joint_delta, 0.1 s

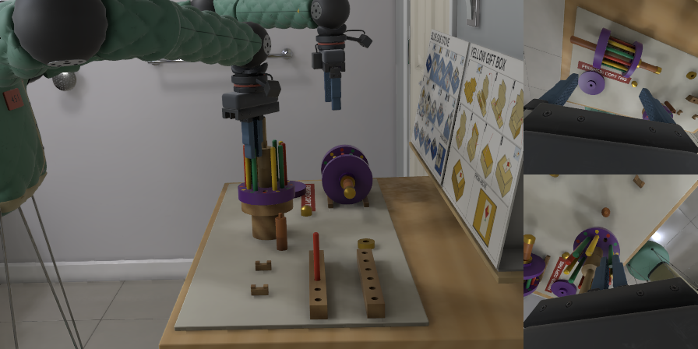R joints 112 52 -111 120 -81 80 -68, 667 -218 195, 0 0 -100, -74 -67 0, 8. L joints 100 28 -94 87 -82 91 -122, 864 57 242, 0 0 -100, 0 -100 0, 110. Torso joints 615. Camera 646 -1591 509, 2 97 -26, 100 -4 -5

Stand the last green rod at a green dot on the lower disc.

R499501500500499499500515
